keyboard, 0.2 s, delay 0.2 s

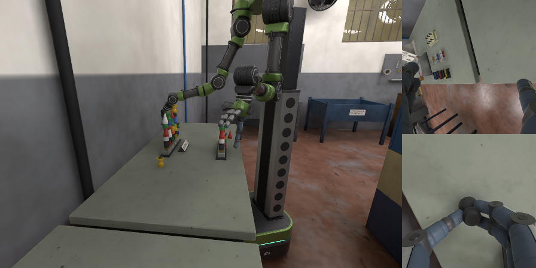R -244 411 1491, 13 99 -3, 96 -14 -24, 12, tips 0 -14 144, 12 15 147, -12 14 146. L 108 219 703, -41 70 -59, 40 72 57, 126, tips 0 75 145, 12 -74 147, -12 -74 147. Base. Camera 462, 0 29 96, 100 0 0

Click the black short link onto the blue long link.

R> d40 r26 s22 q1 x12 thumb 0 2 -1 index 0 -1 -1 middle 0 -1 0
